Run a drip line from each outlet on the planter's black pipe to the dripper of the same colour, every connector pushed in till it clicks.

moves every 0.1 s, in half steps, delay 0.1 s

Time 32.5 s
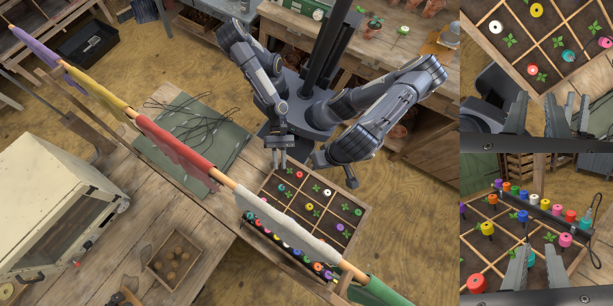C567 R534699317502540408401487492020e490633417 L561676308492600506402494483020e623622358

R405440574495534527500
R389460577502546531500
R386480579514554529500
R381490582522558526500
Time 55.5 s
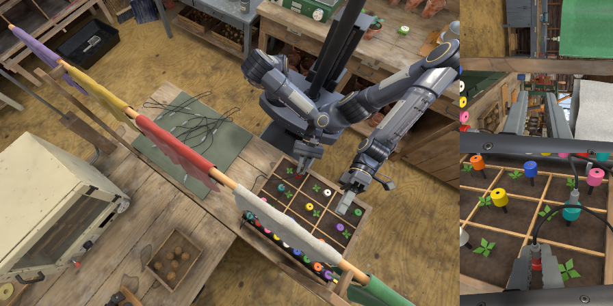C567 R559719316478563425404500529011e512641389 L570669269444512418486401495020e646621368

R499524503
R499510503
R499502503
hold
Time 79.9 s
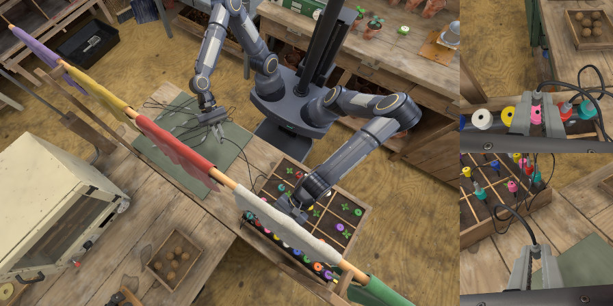C567 R477693342530564430408500460011e486626452 L523706259445565447431500572011e611637337

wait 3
R501498502
R499498503 L501496502
hold
hold
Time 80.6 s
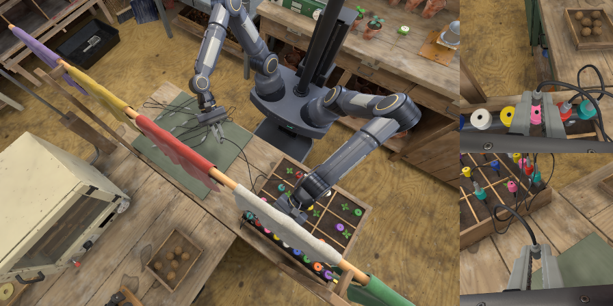C567 R477693342530564430408500460011e486626452 L523706259445565447431500572011e611637337

hold
L499518504502500499500
L496536508503500497500
L496540508503500497500
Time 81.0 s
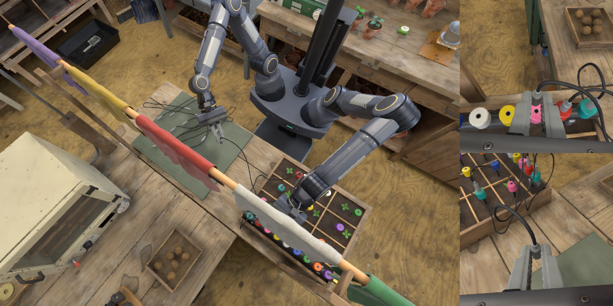C567 R477693342530564430408500460011e486626452 L523709259445565448431500572011e610637336

L498530505
L501526504
L501522502
L501522502
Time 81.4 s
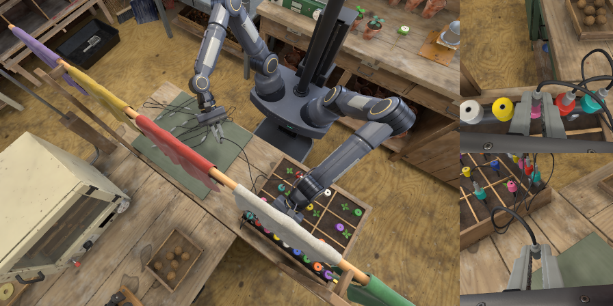C567 R477693342530564430408500460011e486626452 L522715260446566448431500573011e607639335

L501526502
L501532502
L501534502
L501534504
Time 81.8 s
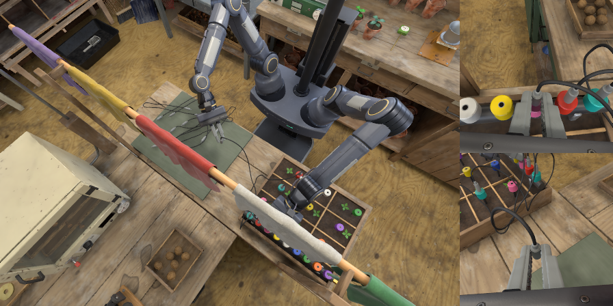C567 R477693343530564430408500460011e486626452 L522717260445564447431500572011e606639334

L501532504
L501518504
L501506504
L501504504
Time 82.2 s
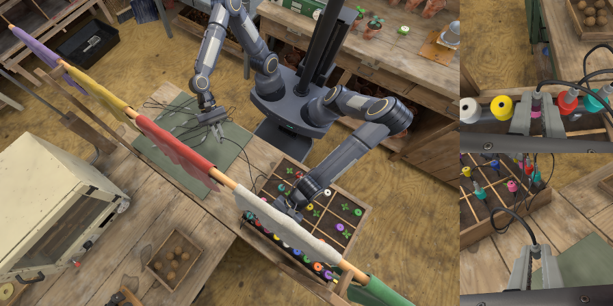C567 R477693342531564430408500460011e486627451 L522717260445565448431500572011e606639334

hold
L501504504
hold
L501498502500500500500
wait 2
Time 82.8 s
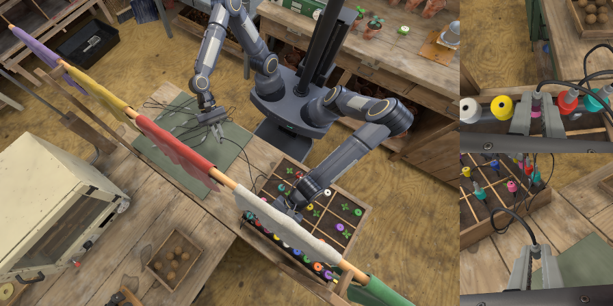C567 R477693342530564430408500460011e486626452 L522717260446566448431500572011e606639334

hold
L501498502500500500510
L501498502500500500509
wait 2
R503498501
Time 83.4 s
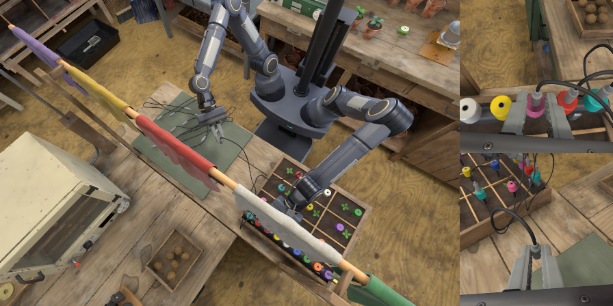C567 R477693342530564430408500460011e486626452 L522717260446566448431500572020e606639334

R507496495 L506496506
R512492487 L511490513
R528482467 L523464522497500499500
R548472443 L534436530494500500500
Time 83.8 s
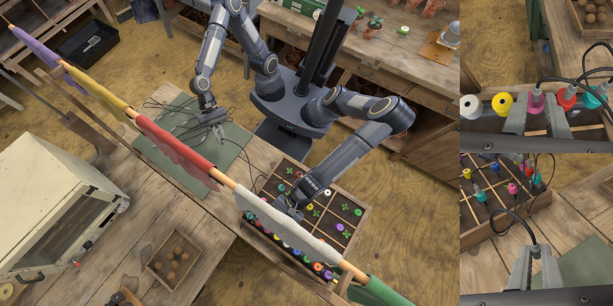C567 R480691339531564430408500460011e486626450 L524714262446566448431501572020e608637337

R566468422 L547408532488500502500
R577466407 L557390529482498504500
R583472399 L568396518474502492500
R583480399 L577416509469508477500
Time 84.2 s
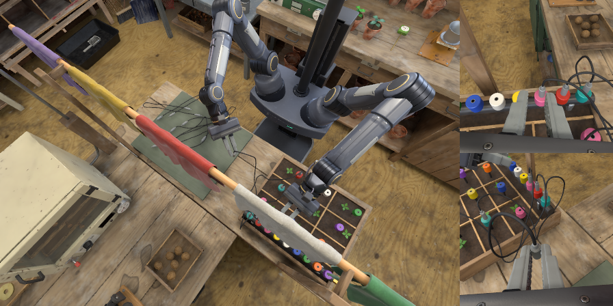C567 R494685320531565430408500460011e488627436 L536694267446558439431510572020e620627352

R583498394 L579446502463518460500
R582514397 L571474498460526446500
R573542406497500499500 L563494497461532437500
R564568418 L561500498463534432500
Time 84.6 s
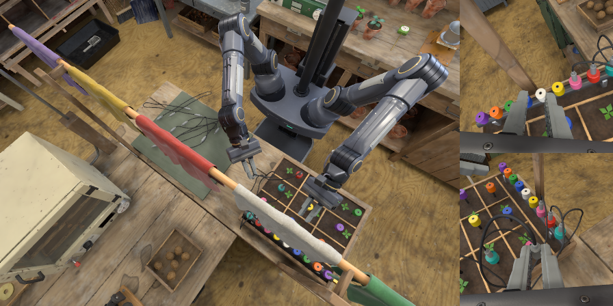C567 R510686300531565430408500460011e493630420 L550687267454557432450547573020e626624360

R546584439 L565502498466532429500
R531586461 L570502499469532430500
R516568479 L577498502473528435500
R506542494 L580492504479520446500
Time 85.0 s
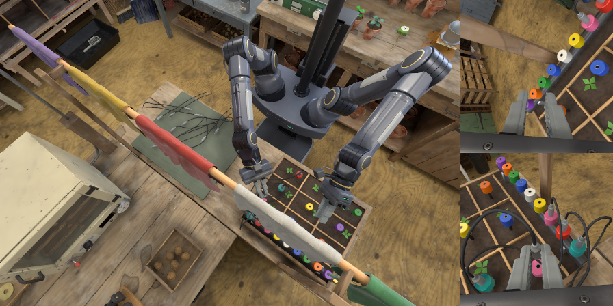C567 R519704288531564430408500460011e496638404 L564688266466560427499577564020e629623365

R500518500 L563488505485510463500
L540488505491502482500
L517492505
hold
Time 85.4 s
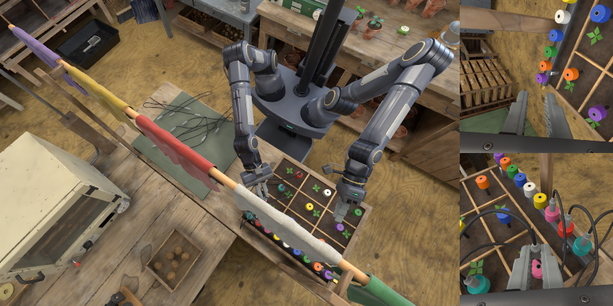C567 R519707287531564430408500460011e495641401 L576686266475559423521581556020e631622371

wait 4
R499498504
hold
hold
R499516504503500501500
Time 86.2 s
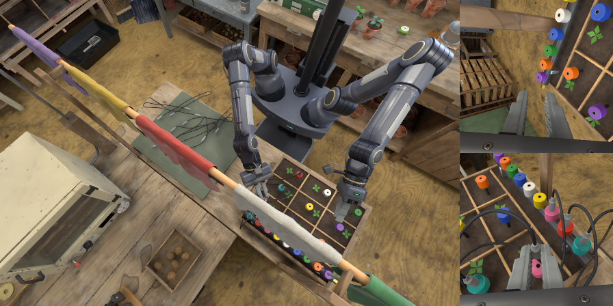C567 R519707287531564430408500460011e495641401 L576686266475559423520580556020e631622372

R501534504507500502500e499514485
R501538504505500502500 L499498503
R501532502503500503500
R499526503
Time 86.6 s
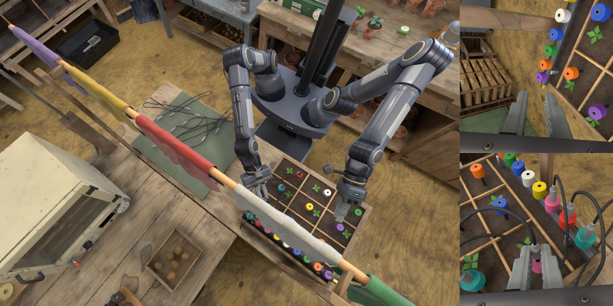C567 R519714287530567432408500460011e495643399 L575686266475559423520580556020e631622372

R501522504
R499524504
R499528504
R499532503
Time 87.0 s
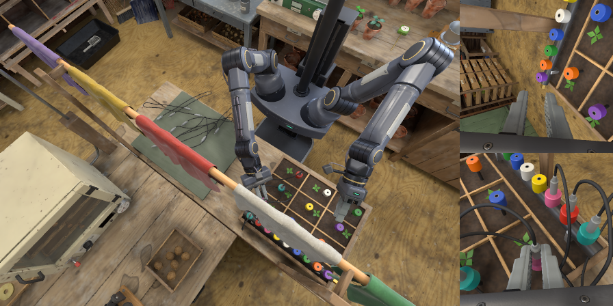C567 R519717287530566431408499460011e494645398 L575686266475559423520581556020e631622372

R499538503504500501500
R499532503
R499530503
R499518503
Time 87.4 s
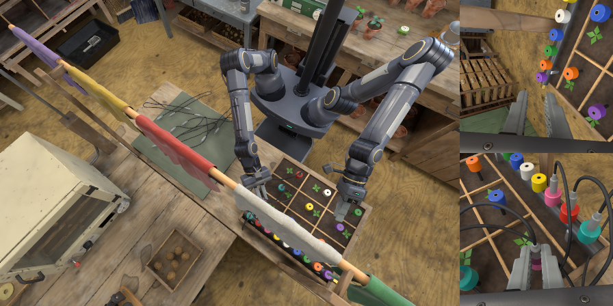C567 R519719287530565430408500460011e492646398 L575686266475559423520581556020e631622371

R499506503
R499502503
hold
hold
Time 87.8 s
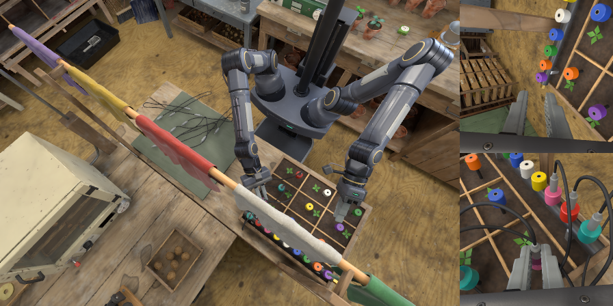C567 R519719287530567432408500460011e494645398 L575686266475559423520580556020e631622371

R499498504500500500500
hold
hold
hold
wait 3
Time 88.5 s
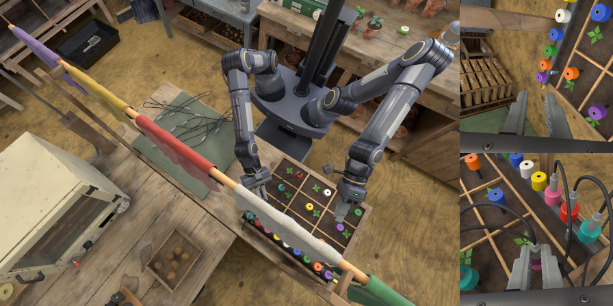C567 R519719287530566432408500460011e494645398 L575686266475559423520580556020e631622372

hold
R499498504500500500510
R499498504500500500509
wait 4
R499496503
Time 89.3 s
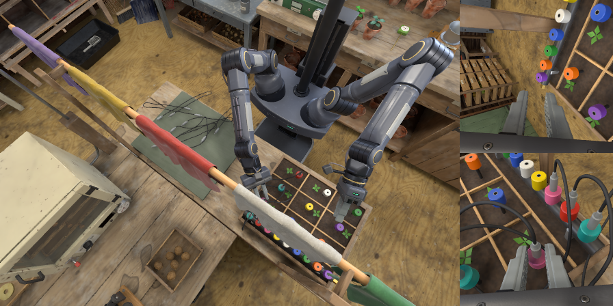C567 R519719288530567432408500460020e494645398 L575686266475559423520580556020e631622372

R496492508
R491484518501500502500
R486460533497502503500
R477432544493502505500
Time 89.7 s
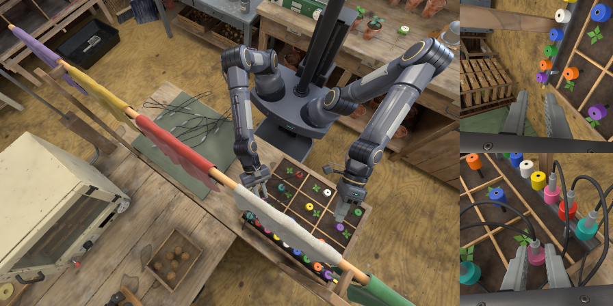C567 R518715291529567431408499460020e494642402 L575686266475559423520580556020e631622372

R466408554491504503500
R457400560489506506500
R447408567489506510500
R436420576491504518500
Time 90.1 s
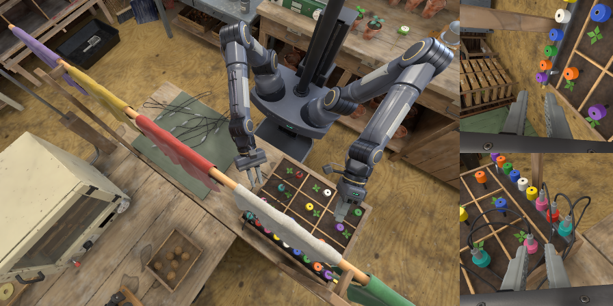C567 R511698301524563426407493463020e493633414 L575686266475559423520580556020e631622372

R423448582496496536500
R412468588500488555500
R408488594508482565500
R405500597515480567500e512482570
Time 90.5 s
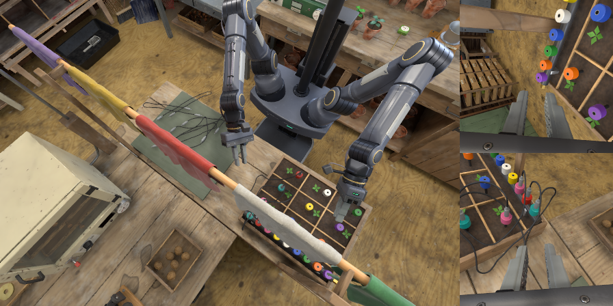C567 R492688321506567426418461458020e497623438 L575686266475559423520580556020e631622372

R406506599518484562500
R408504594517490553500
R420494586512498540500
R436488571509504525500
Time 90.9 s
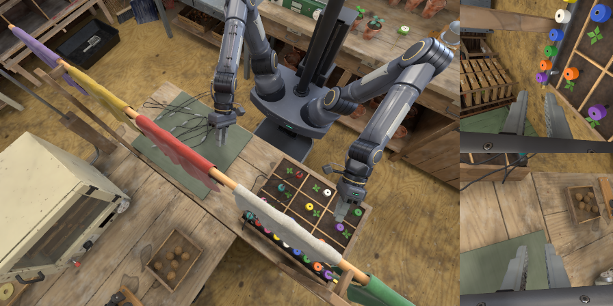C567 R475688338486573433440440447020e499621449 L575686266475559423520580556020e631622372

R457488547505506513500
R475492526
R491496512
hold
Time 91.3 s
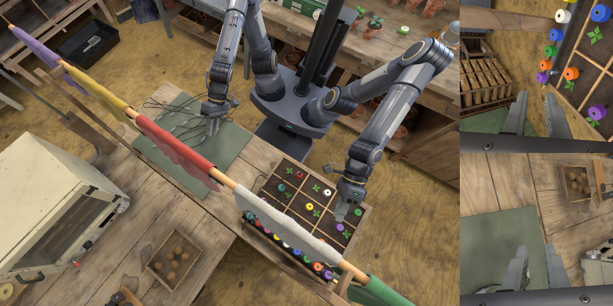C567 R467687347478574436444437447020e500620457 L575686266475559423520580556020e631622371

hold
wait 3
R503498501
hold
R503500501
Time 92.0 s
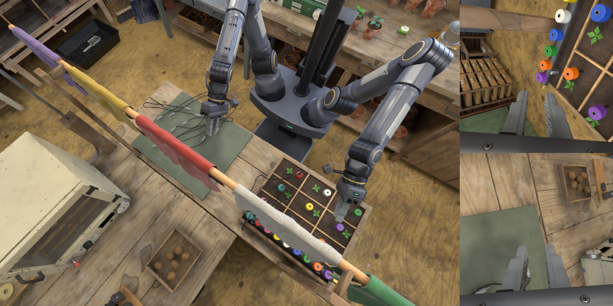C567 R467686347478574436443437447020e501620457 L575686266475559423520580556020e631622372

hold
hold
R501498502 B500499500
B500493500
R499498503498500501500 B500481500
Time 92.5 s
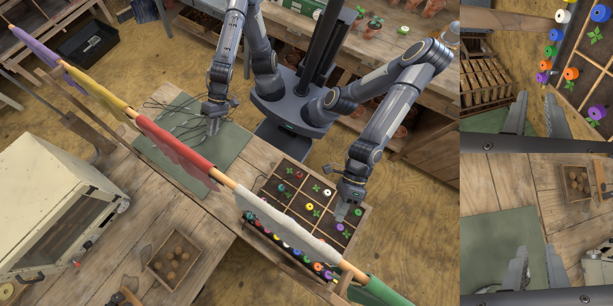C567 R467687347478574436444437447020e500620457 L575686266475559423520580556020e631622372

B500468500
B500456500
B500447499
B501441499
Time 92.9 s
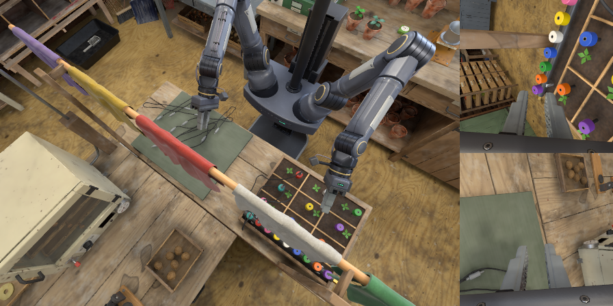C567 R455687356478573436444436447020e491620464 L563686275475559423520580556020e621622379

B501436499
B500435500
B500436500
B500439500
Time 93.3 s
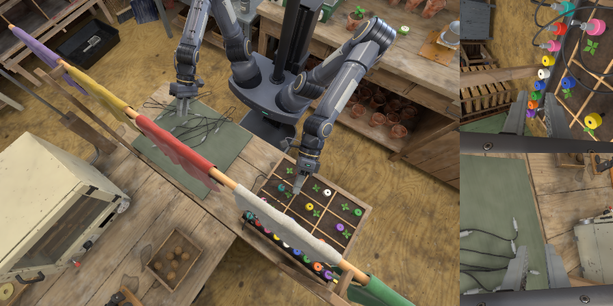C567 R431687374478573436444436447020e464620484 L539686293475559423521580556020e594622398

B500444499
B500453499
B500464500
B500476500
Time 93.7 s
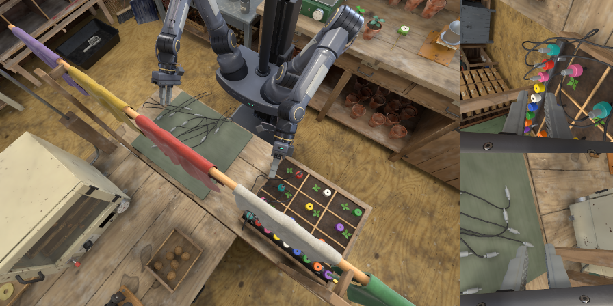C567 R414687387478573435443437447020e448620496 L521685305475559423521581556020e577622410

B500489500
hold
hold
hold
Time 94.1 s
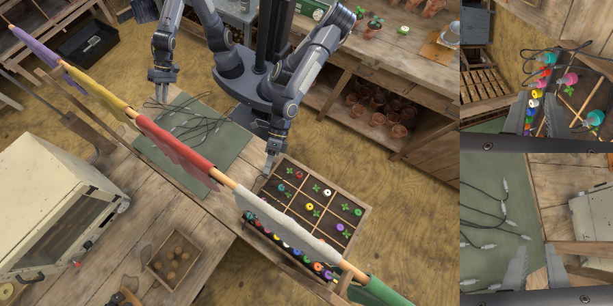C567 R412687388478573436444436447020e445620498 L520686307475559423521580556020e575622412

hold
R496492508497500503500 L490502508500502500500
R494484513495496510500 L477506512502506499500
R486476522492486526500 L449516524502518495500
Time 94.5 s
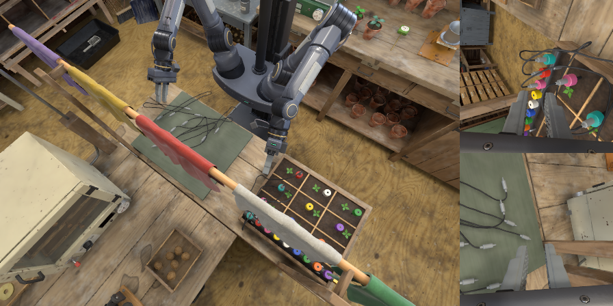C567 R411686389477572435445435448020e446620498 L518686307474560424521580556020e575622412

R481474526488476544500 L420526537503528490500
R478478527488466562500 L393534551502540482500
R481486526491460571500 L376538559498552475500
R485494524494454572500 L373538560493560468500
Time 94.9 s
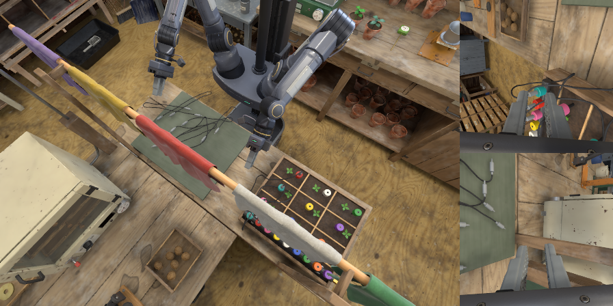C567 R407681394466554423490417446020e448621509 L496693317461564434546576547020e572623404

R490500520495454565500 L380534557491560469500
R493502515498466547500 L412524544490546478500
R498502511502478529500 L444516528493530486500
R501502508502484518500 L461510522494522489500
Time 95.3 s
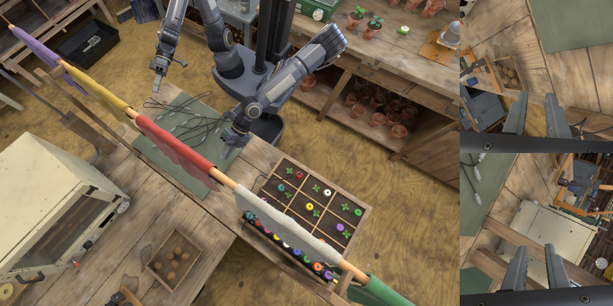C567 R405681397470542414532420450020e449621512 L478699326453568444570568523020e568626396

R500502506502484516500 L464508519495520491500
R498504507502484516500 L462510520495520491500
R498504507502486518500 L464510519494520489500
R497506510503478527500 L448514527491530486500
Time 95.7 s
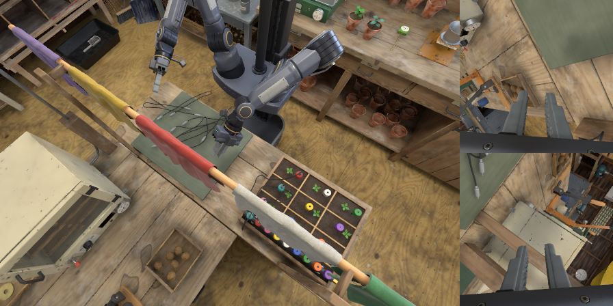C567 R405682398475539412549426453020e449621512 L469702330450570449578562508020e564628390

R497514516506460542500 L413524541484550478500
R495526521510446554500 L386534555475564473500
R496534525515438554500 L375538559471570472500
R499540526520434550500e483498453 L377536560472570474500
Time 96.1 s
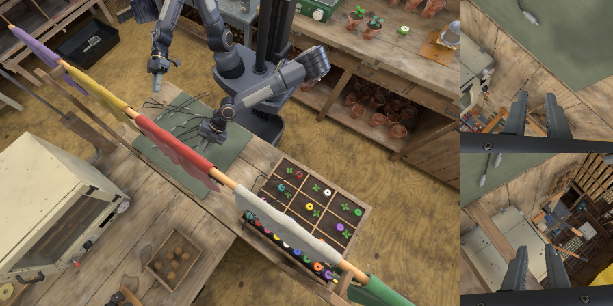C567 R404686401490539409580448469020e448621510 L451707339444572459583548472020e555633382

R500548530526430548500e479498440 L375538561470570476500
R501556532527430541500 L378538558469568479500
R496566537532430535500 L380540557469564483500
R495578540535434528500 L378546558469562485500
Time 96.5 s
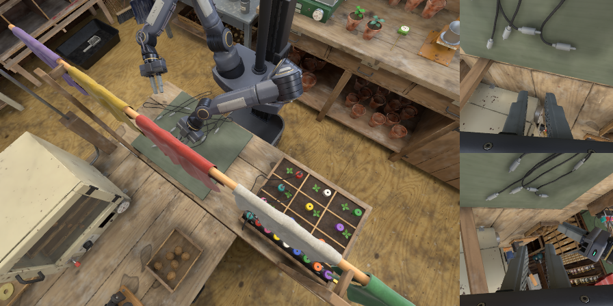C567 R403697408519557420598480509020e444621499 L424716351439574473563524426020e537645371

R494584538535448515500 L381550553472558487500
R493576534529466505500 L391554547475548490500
R495552523519484500500 L406556540483536493500
R500526513510496499500 L432548528490522495500
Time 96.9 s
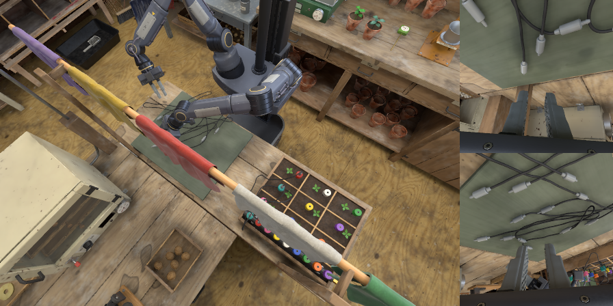C567 R401715415537575445591483537020e435625481 L397729363437576483528502404020e511665369

L465532515495510498500
L487516505
hold
hold
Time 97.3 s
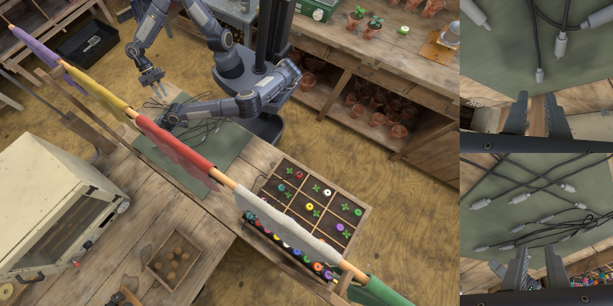C567 R401716416537576447591482537020e435625480 L392734365438577485524500403020e505670370

R502498499
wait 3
R504498499 L504498499
L506498498
hold
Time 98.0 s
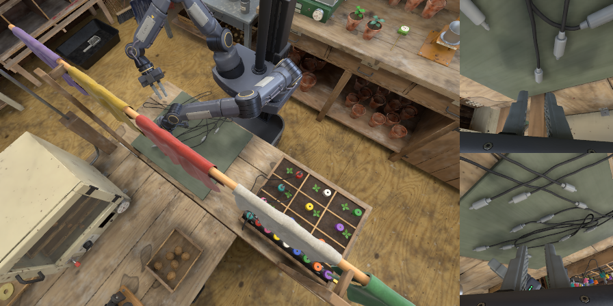C567 R401716415537576446591482537020e435625480 L392734365438577485524500403020e505670370

hold
hold
L490518497500494500500
L478536493500490500500
L475546494500488500500
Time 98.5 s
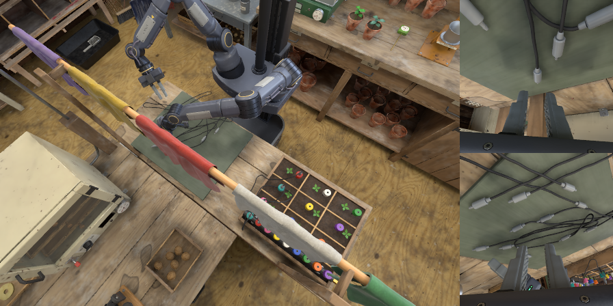C567 R402716415537576446591482537020e435625480 L391736364438577483527500404020e502672371

L481540494500490500500
L488532496
L495524498
L500512500
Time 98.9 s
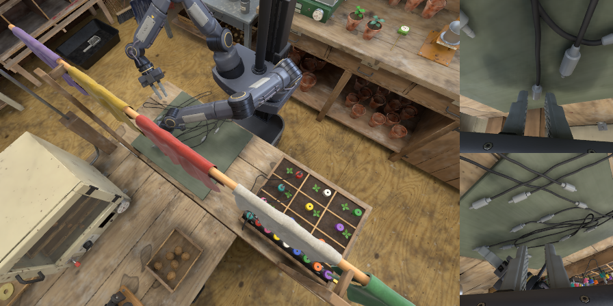C567 R401716415537576446591482537020e435625480 L387745363439577480532500405020e498677373

hold
hold
L504496499500500500480
hold
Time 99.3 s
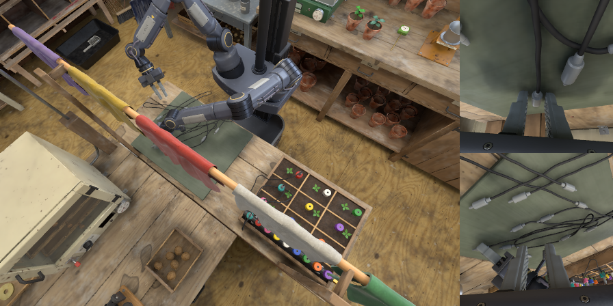C567 R402716415537576446591482537020e435625480 L386746363439577480532500405020e497678373

hold
L503498501
hold
hold
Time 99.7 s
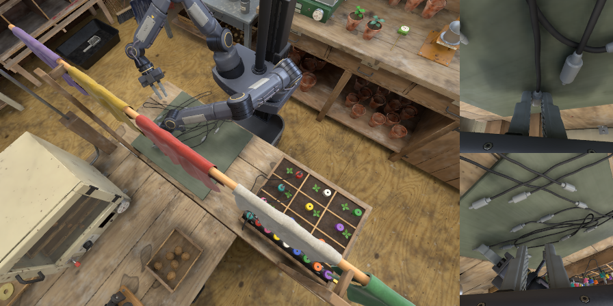C567 R401716415537576446591482537020e435625480 L387746363439577480532500405011e497678373

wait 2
R506500492 L504488501499500503500
R510502480500498500500 L506474498
R516506454499496503500 L515446488498498507500
R521510427497494503500 L528422477499496509500
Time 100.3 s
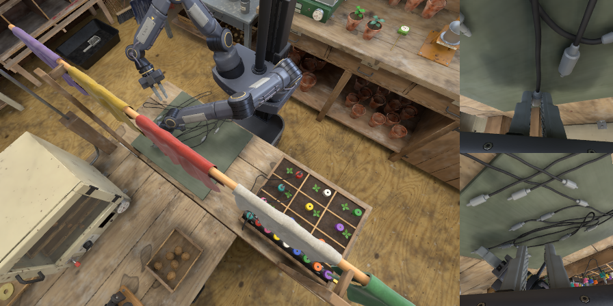C567 R402716412537576447591482538020e435626479 L387742363438576479532500405011e498676373

R527512403498488505500 L555408457500492511500e564436482
R531512389496482506500 L578414445503486509500
R532510387494480506500 L597432438505482507500
R533510384493478509500 L610446438506478504500
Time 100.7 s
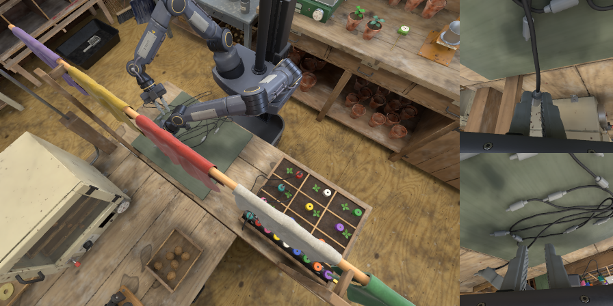C567 R408719388541576449586487549020e433632463 L402723351435571474541503409011e516660368

R533514384493476509500 L621462440508476504500
R531516385493474509500 L627474446509476501500
R532524387493474509500 L633488455510474499500
R533530395491476510500 L632496464509474497500
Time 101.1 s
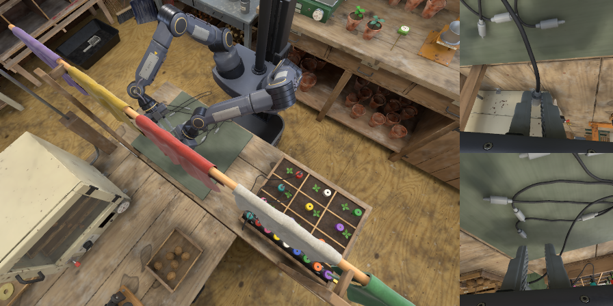C567 R414723364545577454576495565020e433643445 L428718339439572467556509418011e537649368

R530542411492480507500 L637502473507474495500
R525546432495486504500 L639504479506474494500
R515538459497492503500 L641502484502474493500
R506522481 L635498486499476490500
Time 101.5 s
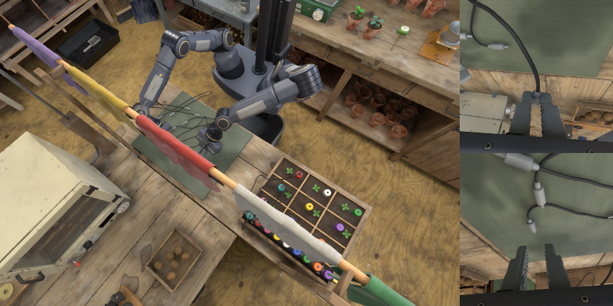C567 R419732349547577457568499573020e433653435 L453718334448575460569510429011e551642372

R501508497 L622492485494478489500
L602486483492482488500
R499500503 L571488485492488490500
L539490490496492495500
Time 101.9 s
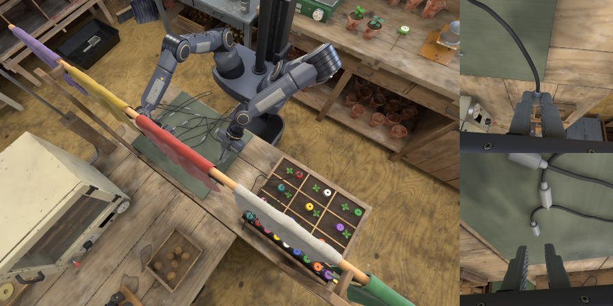C567 R420734348547577456568500573020e433656433 L478716330460576449580501440011e565632385

L516494497
hold
hold
hold
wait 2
